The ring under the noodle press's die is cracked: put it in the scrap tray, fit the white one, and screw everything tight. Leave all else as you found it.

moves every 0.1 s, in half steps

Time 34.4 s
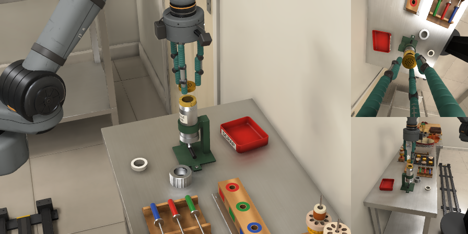C534 R495692578501600500478500403044e456598538

R507490560500492500500
R511510587499488502500
R513524601500486500500
R512546595501486498500
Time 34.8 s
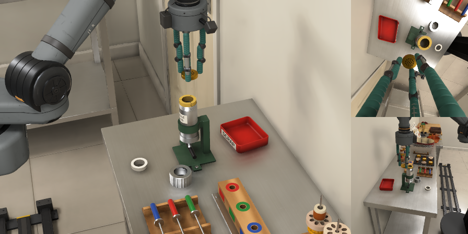C534 R497695597499600499487499401044e459605552

R511566581501484498500
R508586556501484498500
R507600532503484497500
R505608512503484497500
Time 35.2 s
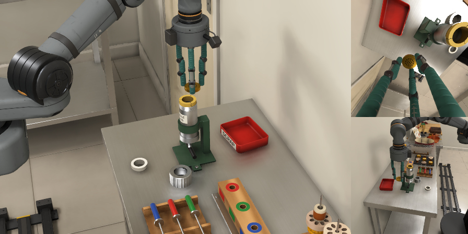C534 R498713607499600499498499400044e463620565

R502606501503486500500
R501604498503488500500e510566500
R501598498501490498500
R501582498
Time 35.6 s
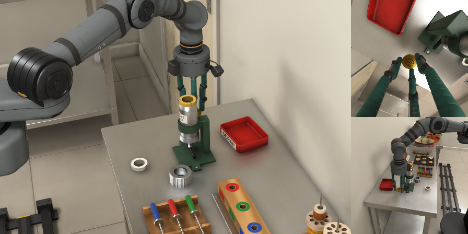C534 R499735608500600499507499400044e465634568

R501566498
R500546497
R498530499
R500516500
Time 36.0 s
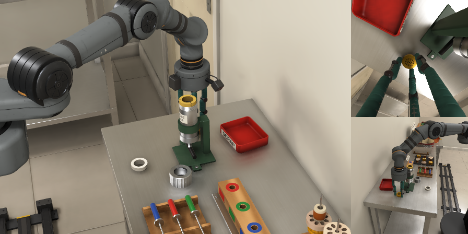C534 R499747607500600500508500400044e466642569

R500508500
hold
R500502500500500500518
hold
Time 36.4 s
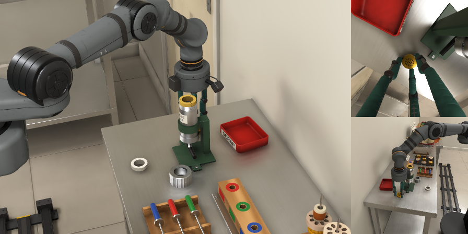C534 R499748608500600500508500400046e466643569

hold
hold
hold
hold
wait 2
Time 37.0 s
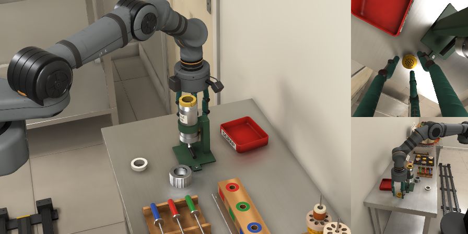C534 R499748608500600500508500400062e466643569

R500482500
R500458500
R498432499500502500500
R498412499500504500503
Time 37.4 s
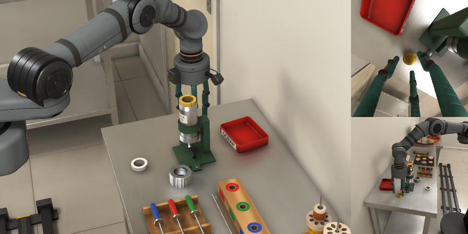C534 R499742608500600500507500400062e465636568

R500400500500508500500
R500394500499510502500
R498394496499512502500
R498396490499512502500e488444480
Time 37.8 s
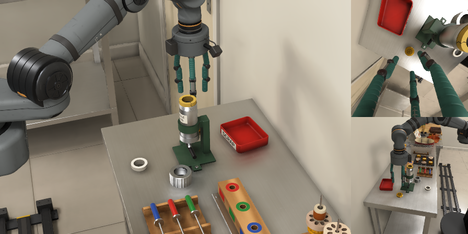C534 R499716607501600501500501400065e463621565

R497402469499510502500e488444464
R493414445499510502500
R490440421499512502500
R488462407499510502500
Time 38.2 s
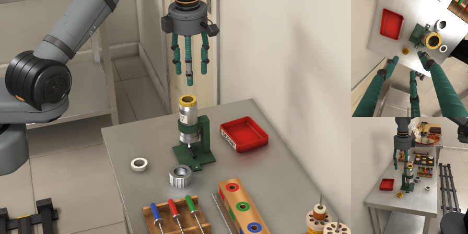C534 R498699599501600501493501400065e459607553

R489482403499508502500
R489498410499506502500
R491522438
R495540468
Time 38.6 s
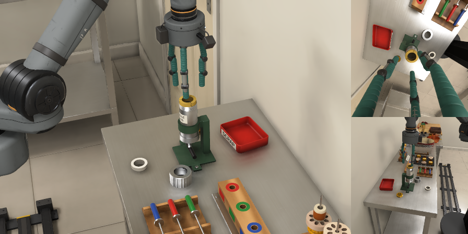C534 R495697578501600501487501401065e457600539

R499538489
R500528497499500502471
R500514500
R500504500
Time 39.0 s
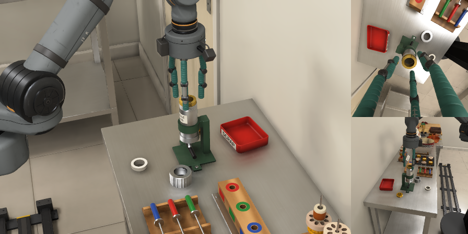C534 R495704577500600500487500401060e458603539

hold
R500502500
hold
hold
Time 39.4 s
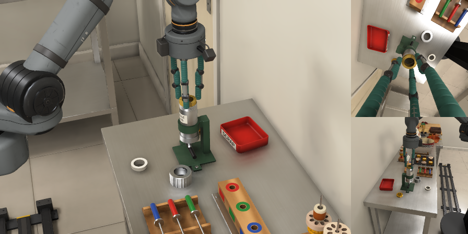C534 R495704577500600500487500401045e458603539

hold
hold
R500494500
R500486500
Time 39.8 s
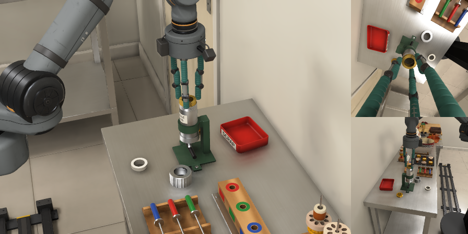C534 R495703577500600500487500401044e458603539

R500476500
R500470500
R500466500
R505466504500502500500
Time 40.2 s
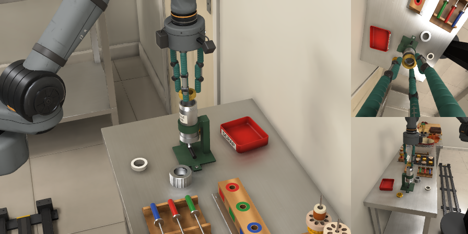C534 R495697576500600500487500401044e457600538

R527474512501502498500
R552488519501504496500
R575502531501506496500
R592512539502508494500
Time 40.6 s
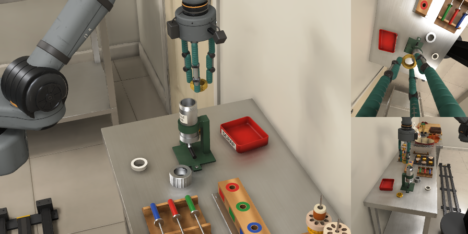C534 R505694581502600501484501401044e462603542

R598518542505510491500
R598522539506510489500
R592536537509508486500
R580558532508508484500e529572516
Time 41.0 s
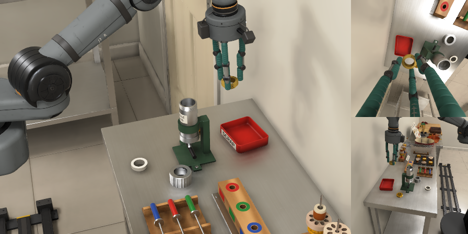C534 R526699589507600504477506403044e473617552

R559578523507510485500e519566508
R537592515507510488500e514562501
R519594508505508494500e512556502
R507590504504508498500e509550502
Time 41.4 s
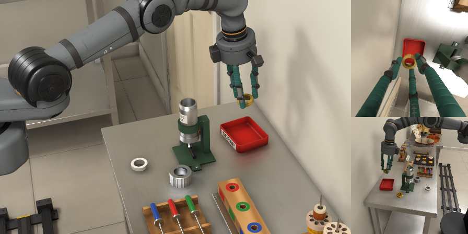C534 R535718593515599507471511405044e477632554

R502576501503508500500e506546499
R500560500501506498500
R499542502
R499528502
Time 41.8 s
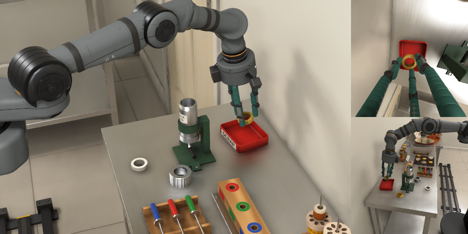C534 R535732593515599508467512406044e478640554

R500514500
hold
hold
hold
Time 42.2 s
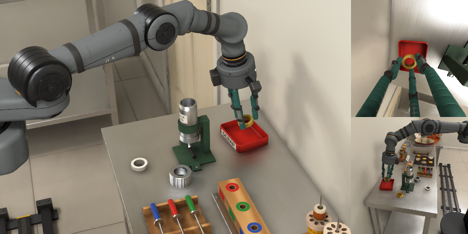C534 R535734593515599508467512406044e478642554

R499512504
R498526509
R498536509
R499538504
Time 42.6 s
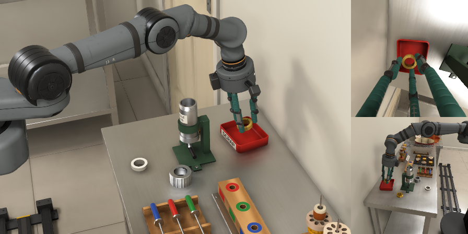C534 R534739594515599507467512406044e478645556

R500534500
R500526500501500498500
R501520498
R500514500
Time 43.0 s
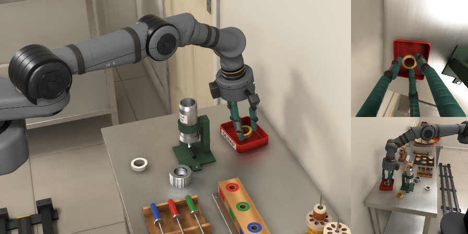C534 R534745594516598508467513406044e478650556

hold
R500502500500500500510
hold
hold
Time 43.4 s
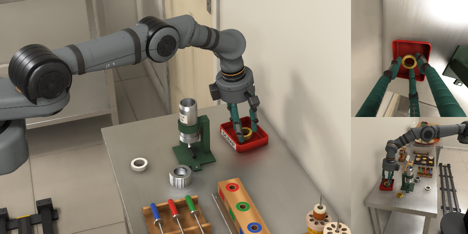C534 R534746594516598508467513406049e478650556

hold
hold
hold
R500490500
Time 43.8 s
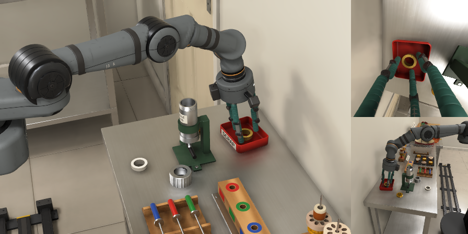C534 R534746594516598508467513406054e478650556

R500480500
R500472500
R500468500501500498516
R500452500501498498500
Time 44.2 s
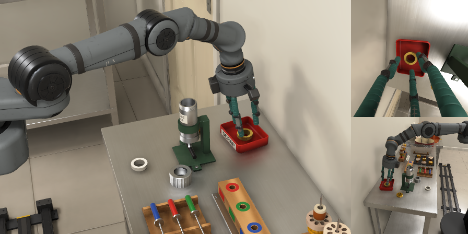C534 R534739594517598509467514406057e478646555

R500432500501496496500
R502408501505494488500
R500392500509492479500e466420454
R500382497512490473500e450416441
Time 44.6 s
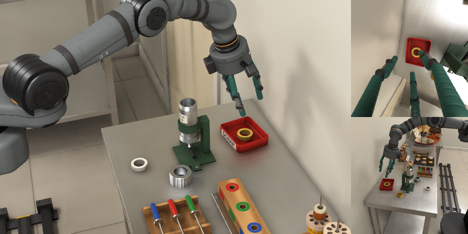C534 R535718594528595514475522406070e473630549

R491382495511490470500
R468392492510492472500
R445408485510492472500
R425436472510492472500
